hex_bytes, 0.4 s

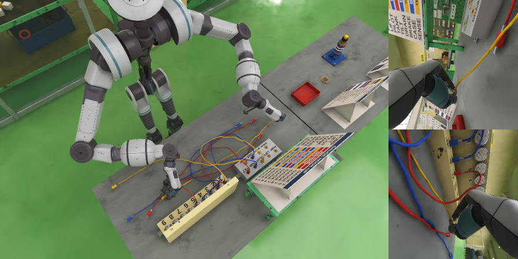R -166 1527 430, -54 65 -54, 63 -11 -77, 0, tips 21 45 152, 24 75 155, 9 56 78. L 527 1499 925, 66 65 37, -59 14 80, 0, tips 18 -46 152, 24 -75 155, 9 -54 82. Base. Camera 1580, 0 88 48, 100 0 0

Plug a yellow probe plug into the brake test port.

6C47B866F883A45A52FFF80A81B7F680C7F77F48008008006947EF409855AA762EFFF8097BC7DB8088447D77FE7E17DC800800800
